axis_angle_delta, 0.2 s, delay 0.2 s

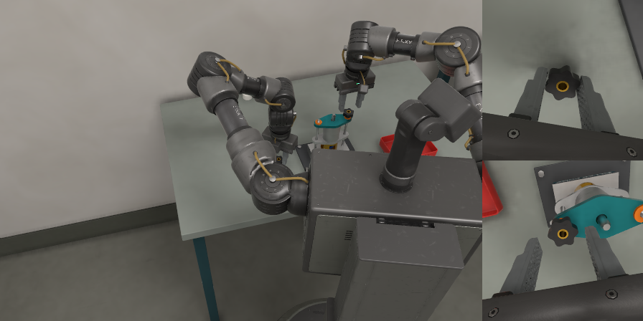R 529 48 223, 0 0 -100, -40 92 0, 48. L 450 264 31, 0 0 -100, -37 -93 0, 34. Base. Camera -578 223 1172, 66 11 -74, 12 -99 -4

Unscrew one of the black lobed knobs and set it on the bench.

right position: 0.0 0.0 -1.4
left position: 0.0 0.0 -0.6; gripper: 2.3
